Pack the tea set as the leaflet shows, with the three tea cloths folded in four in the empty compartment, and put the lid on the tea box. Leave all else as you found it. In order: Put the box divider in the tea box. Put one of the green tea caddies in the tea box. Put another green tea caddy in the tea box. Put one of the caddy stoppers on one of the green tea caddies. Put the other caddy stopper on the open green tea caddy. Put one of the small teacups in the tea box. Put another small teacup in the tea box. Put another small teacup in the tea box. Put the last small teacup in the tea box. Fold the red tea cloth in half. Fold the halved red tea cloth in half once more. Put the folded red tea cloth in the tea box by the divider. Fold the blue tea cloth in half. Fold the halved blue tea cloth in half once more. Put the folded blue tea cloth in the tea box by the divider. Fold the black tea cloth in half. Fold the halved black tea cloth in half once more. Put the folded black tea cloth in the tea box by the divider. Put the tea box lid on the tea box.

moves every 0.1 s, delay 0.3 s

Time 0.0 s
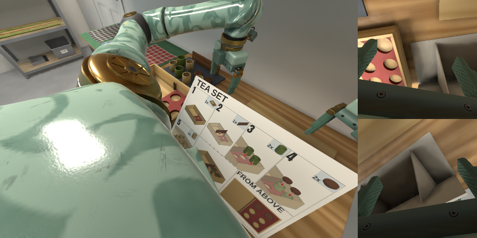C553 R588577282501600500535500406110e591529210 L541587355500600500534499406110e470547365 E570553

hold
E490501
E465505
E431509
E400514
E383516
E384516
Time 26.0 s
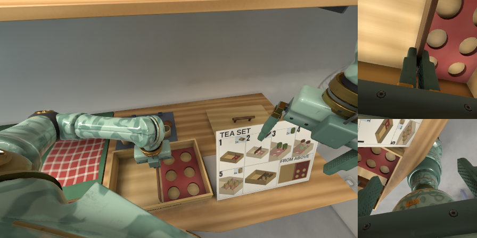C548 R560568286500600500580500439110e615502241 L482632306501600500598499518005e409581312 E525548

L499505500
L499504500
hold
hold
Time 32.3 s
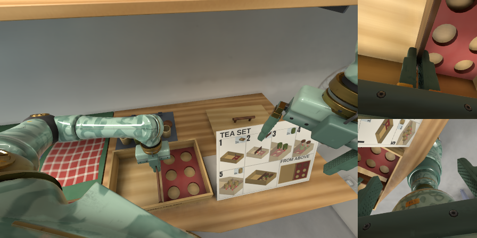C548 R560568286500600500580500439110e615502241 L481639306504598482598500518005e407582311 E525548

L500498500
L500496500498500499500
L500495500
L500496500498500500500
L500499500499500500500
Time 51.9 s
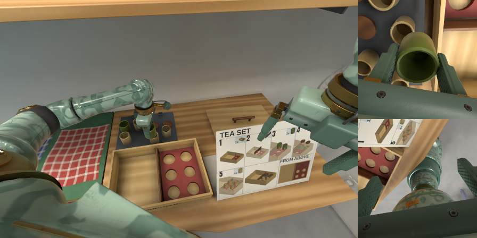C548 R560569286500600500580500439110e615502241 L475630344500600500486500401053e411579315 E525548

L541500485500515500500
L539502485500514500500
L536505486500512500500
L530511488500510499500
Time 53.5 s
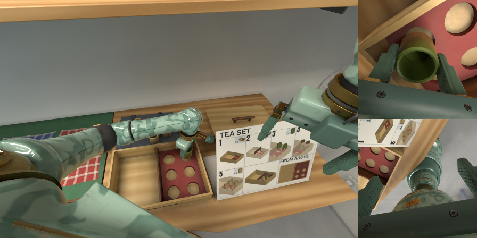C548 R560569286500600500580500439110e615502241 L512649331500600500445500417053e442596313 E525548

hold
L501501498
L501503498
L500504498
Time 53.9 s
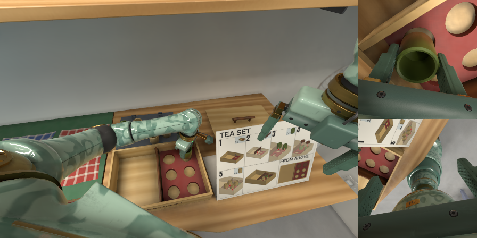C548 R560569286500600500580500439110e615502241 L511650331500600500445500417053e441596313 E525548

L500504498
hold
hold
hold
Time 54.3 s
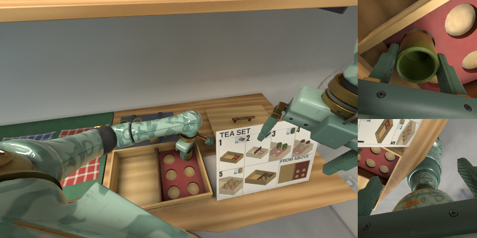C548 R560569286500600500580500439110e615502241 L512651330500600500445500417053e442597312 E525548

hold
L501500499
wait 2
L500499500
hold
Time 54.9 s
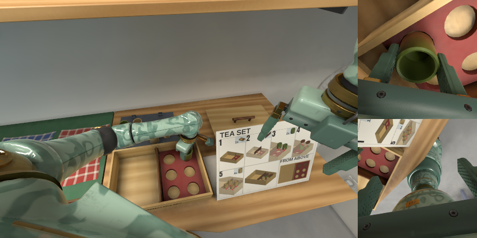C548 R560569286500600500580500439110e615502241 L512652330500600500445500417053e442597312 E525548

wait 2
L500500500
L499501500
L499503500
L499504500
L500505499
L500505499
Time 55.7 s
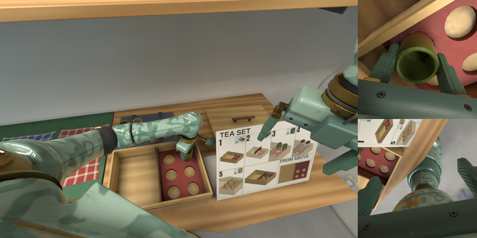C548 R560569286500600500580500439110e615502241 L512652330500600500445500417053e442597312 E525548

L500505499
L500504500
hold
hold
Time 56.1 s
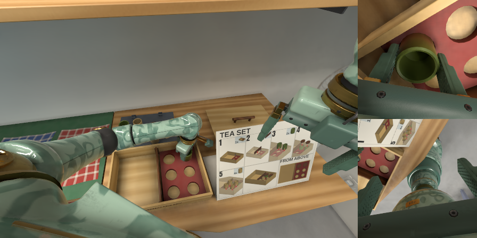C548 R560569286500600500580500439110e615502241 L512655330500600500445500417053e442598311 E525548

L500501500
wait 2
L500502500500500500510
L500502500500500500509
hold
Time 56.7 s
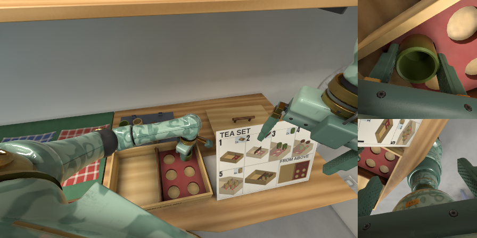C548 R560569286500600500580500439110e615502241 L512655330500600500445500417053e442598311 E525548

L500499499
hold
hold
hold
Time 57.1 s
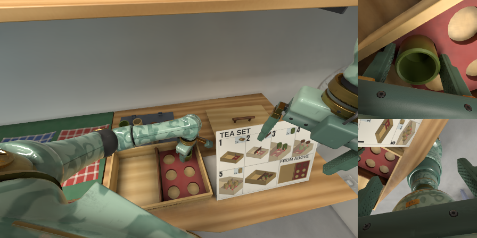C548 R560569286500600500580500439110e615502241 L512656330500600500445500417062e442599311 E525548

L500496500
L500491500
L500483500
L499477500
L497472501
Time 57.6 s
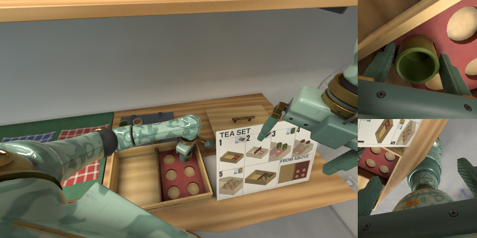C548 R560569286500600500580500439110e615502241 L512654330500600500445500417062e442598311 E525548

L494470503500498500503e494489509
L487472506500496500500e488488509
L479475510500494500500e481486509
L470481515499492500500e474486506
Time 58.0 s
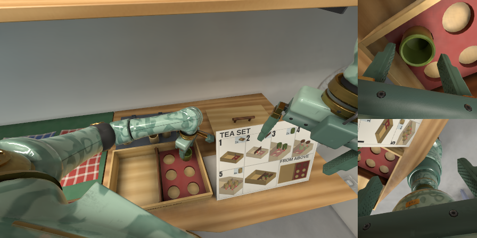C548 R560569286500600500580500439110e615502241 L511643331500600500446500416062e440594315 E525548

L464487518499490500500e470487502
L461494519500489501500e468489499
L460497519500489501500e468490496
L459499520500490500500e469491494
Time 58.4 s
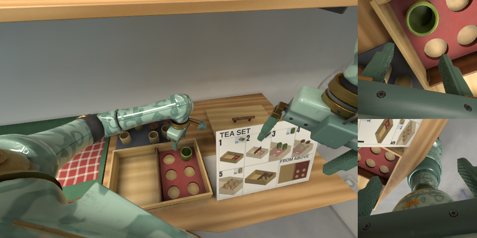C548 R560569286500600500580500439110e615502241 L499635337500600500456500410065e430588317 E525548

L459501520500490500503e470491492
L459502520500490500500e473491492
L459501521500490500500
L459501521500490500500
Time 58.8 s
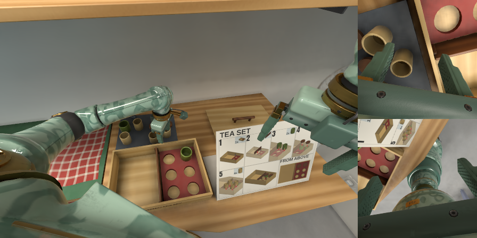C548 R560569286500600500580500439110e615502241 L482634345500600500470500405068e416584315 E525548

L459501520500490501500
L459501520500490501500
L459500520500490500500
L459501520500490500500
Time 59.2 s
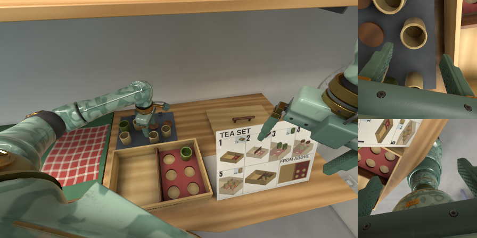C548 R560569286500600500580500439110e615502241 L465635354500600500484500401068e406580311 E525548

L459501520500490500500
L461502519501491500500
L464504518501491500500
L469509515500492501500
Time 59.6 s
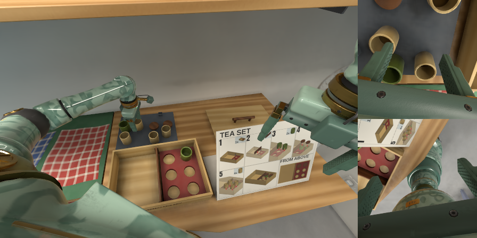C548 R560569286500600500580500439110e615502241 L448636363500600499499499400068e400575309 E525548

L474513513500493501500
L481515509500495500500
L486515506501497500500
L491512503501498500500
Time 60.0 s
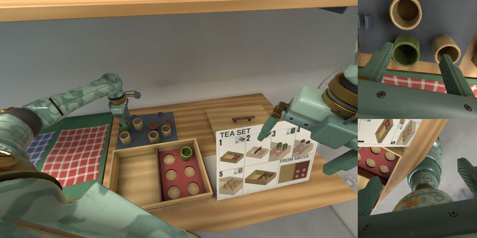C548 R560569286500600500580500439110e615502241 L434639370500600499511499401068e398574308 E525548

L495508501
L498503501
hold
hold
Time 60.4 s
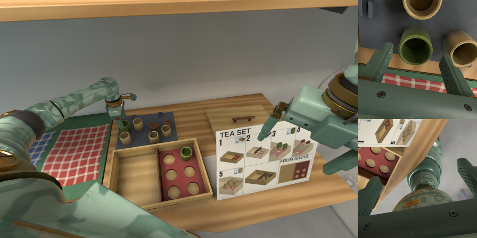C548 R560569286500600500580500439110e615502241 L430645372500600500514500401068e399576307 E525548

hold
L500502500
L500505500
L500510500500499501500
L499514500
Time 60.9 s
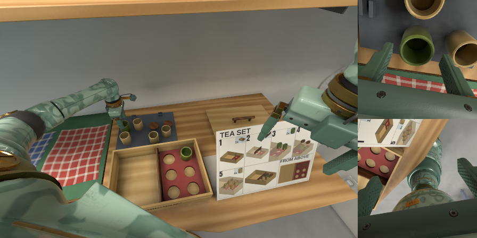C548 R560569286500600500580500439110e615502241 L430645372500600500514500401068e399576307 E525548

L500517500
L499517500
L500512500
L500507499
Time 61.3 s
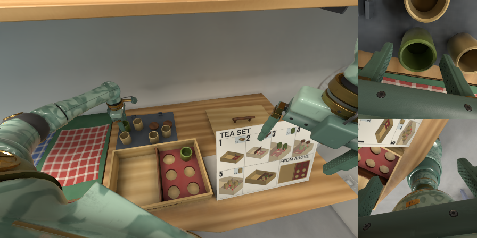C548 R560569286500600500580500439110e615502241 L429651372499600500515500401068e401579308 E525548

L500503499
hold
hold
L500500500500500500495
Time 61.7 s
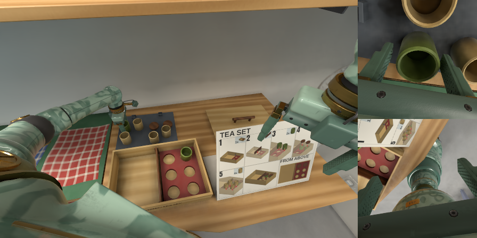C548 R560569286500600500580500439110e615502241 L429655372499600500515500401068e403581307 E525548

hold
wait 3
L500499499500500500495
hold
L500499500500500500495
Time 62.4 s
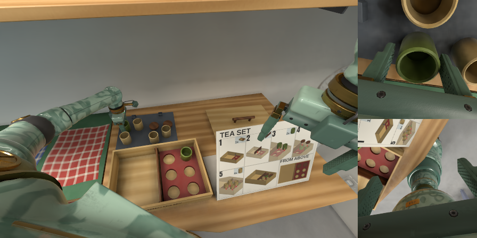C548 R560569286500600500580500439110e615502241 L429655372499600500515500401063e403581307 E525548

hold
L500500500500500500495
hold
hold
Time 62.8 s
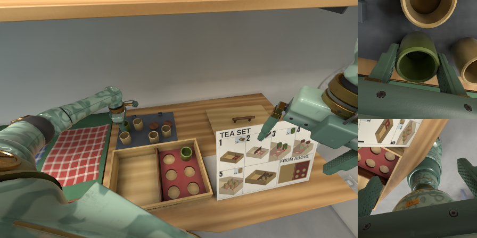C548 R560569286500600500580500439110e615502241 L430655372499600500515500401053e403581308 E525548

hold
L500500499500500500495
hold
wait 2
L500497500
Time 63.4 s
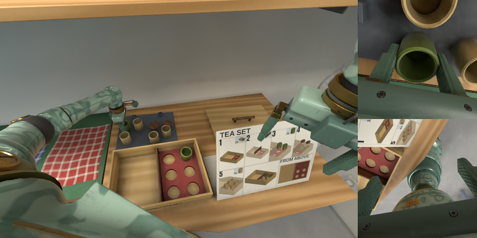C548 R560569286500600500580500439110e615502241 L430655372499600500515500401052e403581307 E525548

L500493500
L500486500
L500479500
L501472498500501500500
L504467497500502499500
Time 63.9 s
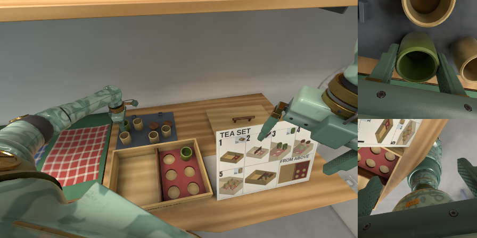C548 R560569286500600500580500439110e615502241 L430652372499600500515500401052e402579307 E525548

L508465494499504499500
L513466491499505499500
L519473486499507500500
L525481481500509500500
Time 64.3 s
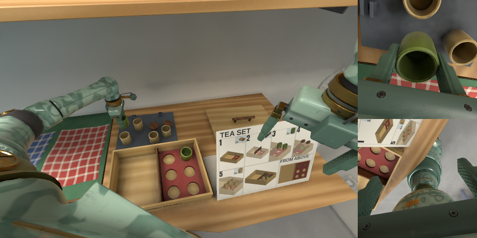C548 R560569286500600500580500439110e615502241 L431639371500600500512500401052e397573307 E525548

L531489477500510500500e500502499
L535496474499511500500
L537499474499512499500
L537500474500512499500
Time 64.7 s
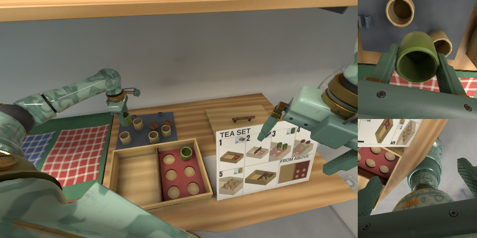C548 R560569286500600500580500439110e615502241 L441631363500600500500500400052e395571307 E525548

L537499473500512500500
L537499472499512500500
L537499473499512500500
L537500473500511500500
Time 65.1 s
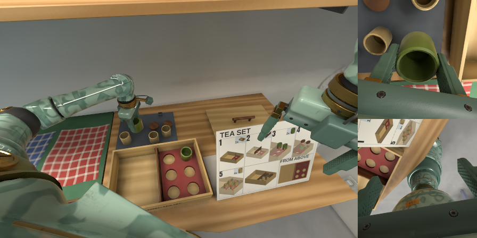C548 R560569286500600500580500439110e615502241 L457630352500600500482500402052e399574308 E525548

L537499473500511499500
L537499473500512499500
L536501474500512500500e525516506
L533504476500511500500
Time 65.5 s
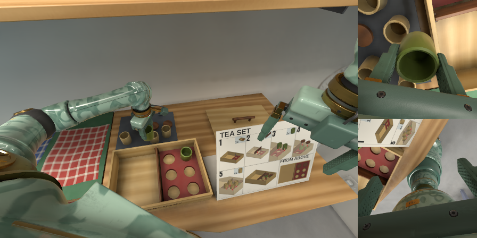C548 R560569286500600500580500439110e615502241 L472630340500600500466500406052e406579312 E525548

L528510479499510500500
L523516483499508500500
L516521488500506500500
L511524492500504499500
